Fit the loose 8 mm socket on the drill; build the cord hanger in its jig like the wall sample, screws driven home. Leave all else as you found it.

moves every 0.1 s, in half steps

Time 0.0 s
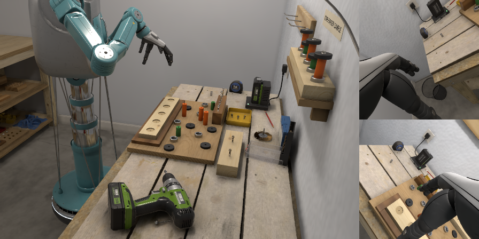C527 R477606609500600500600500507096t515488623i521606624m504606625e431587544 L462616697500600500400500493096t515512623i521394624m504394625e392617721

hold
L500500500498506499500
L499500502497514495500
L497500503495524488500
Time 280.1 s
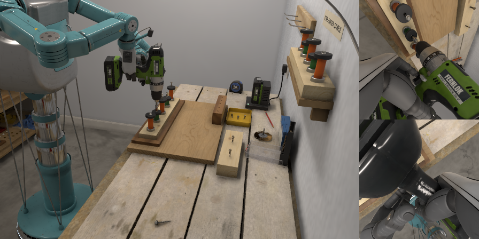C527 R456605556501569572495572431000t520557610i521545588m505537579e404565491 L466600551507473404497404526067t515512623i515404627m506457574e427575666

Li500491497
L499504502
Li500493498
Li500494498
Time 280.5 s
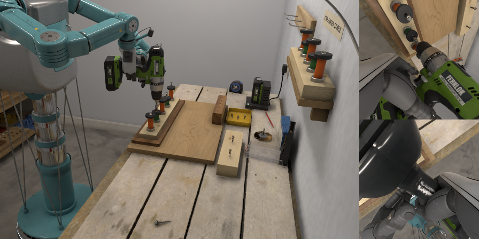C527 R457605556501569572495572431000t520557610i521545588m505537579e404565491 L466600551507474404498404526070t515512623i515399625m506457574e427575666

L502504501
hold
hold
hold
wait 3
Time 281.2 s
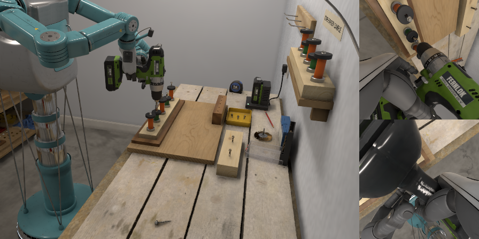C527 R457605556500569572495572431000t520557610i521545588m505537579e404565491 L466601551507474404498404526071t515512623i515397625m506457574e427576666

hold
hold
hold
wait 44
R500494497497498500500 L498498499500498500500
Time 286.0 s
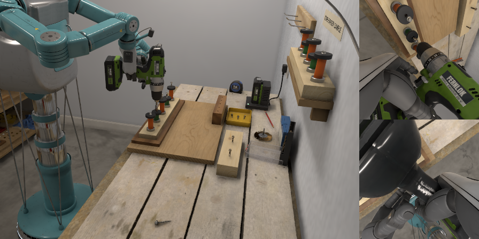C527 R457605556500569572495572431000t521557610i521545588m505537579e405565492 L466601551508474404498404526071t515512623i515397625m506457574e427576666

R498492496497496497500 L498498499500496500500
R499490494495496496500 L497496497500494500500
R498486493497494495500 L497494497500494500500
R498480493 L497490497500494500500
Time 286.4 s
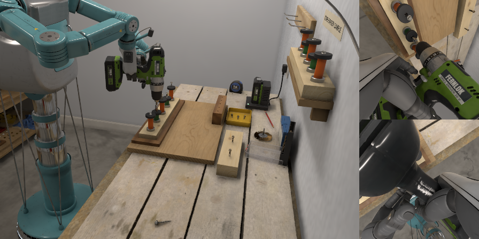C527 R456604555498569572498572431000t521557610i521545588m505537579e404565491 L466600551511474404497404526071t515512623i515397625m506457574e428573666

R498474496497496497500 L497486500
R500468497 L497478500500498500500
R498462499 L499472502
R499450502495502496500 L499460502500502500500
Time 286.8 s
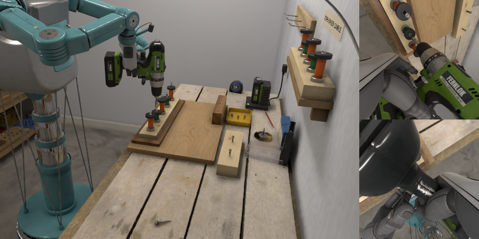C527 R456599555497569573498573431000t521557610i521545588m505537579e405563491 L466595550513474404496403526071t515512623i515397625m506457574e430567667

R499442507494504495500 L499448507500504500500
R506438528495506493500 L504446529500506500500
R509446552495506496500e530474535 L509454552500508500500e493490546
R512464570495506496500e537480549 L514472568500508500500e485506553
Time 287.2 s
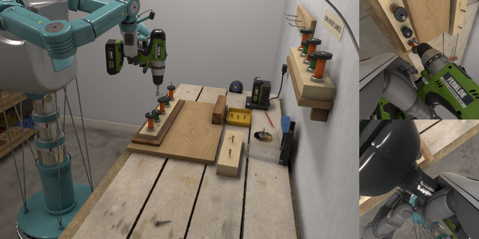C527 R458589562500569573496573431000t521557610i521545588m505537579e409558495 L468585558509474404498403526071t515512623i515397625m506457574e430563672

R514484574495506496500e534488554 L514488571498508499500
R513492563495506496500e527492548 L510500563500506500500
R510490547e519494539 L508500550500504500500
R506492531e512492526 L505500532
